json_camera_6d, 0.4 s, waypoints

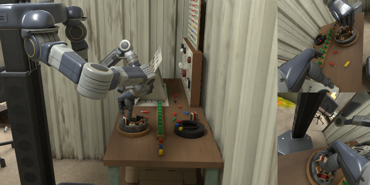R -57 104 1222, 1 94 34, -66 -25 71, 8, tips 15 30 124, 16 61 125, 7 45 62, -10 43 56, -22 41 51. L 1 -15 1442, 1 95 33, -66 -24 71, 96, tips 15 12 123, 21 -106 124, 4 -106 125, -13 -107 122, -28 -104 102. Base. Camera 583, -1 -94 -33
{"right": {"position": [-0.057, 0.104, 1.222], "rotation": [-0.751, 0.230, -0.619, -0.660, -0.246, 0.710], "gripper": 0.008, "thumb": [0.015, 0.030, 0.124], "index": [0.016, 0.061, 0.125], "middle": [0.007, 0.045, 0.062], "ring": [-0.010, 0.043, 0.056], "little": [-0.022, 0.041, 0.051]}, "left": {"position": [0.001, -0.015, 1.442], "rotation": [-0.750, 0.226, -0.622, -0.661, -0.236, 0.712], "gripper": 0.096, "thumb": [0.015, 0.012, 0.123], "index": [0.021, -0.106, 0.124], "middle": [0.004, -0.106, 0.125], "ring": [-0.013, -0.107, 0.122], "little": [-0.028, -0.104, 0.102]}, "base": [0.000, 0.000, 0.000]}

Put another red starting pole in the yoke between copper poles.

{"right": {"position": [-0.057, 0.107, 1.223], "rotation": [-0.752, 0.230, -0.618, -0.660, -0.245, 0.711], "gripper": 0.000, "thumb": [0.017, 0.045, 0.120], "index": [0.018, 0.048, 0.121], "middle": [0.007, 0.044, 0.063], "ring": [-0.011, 0.043, 0.056], "little": [-0.021, 0.041, 0.051]}, "left": {"position": [0.001, -0.015, 1.442], "rotation": [-0.750, 0.226, -0.622, -0.661, -0.236, 0.712], "gripper": 0.096, "thumb": [0.015, 0.012, 0.123], "index": [0.021, -0.106, 0.124], "middle": [0.004, -0.106, 0.125], "ring": [-0.013, -0.107, 0.122], "little": [-0.028, -0.104, 0.102]}, "base": [0.000, 0.000, 0.000]}
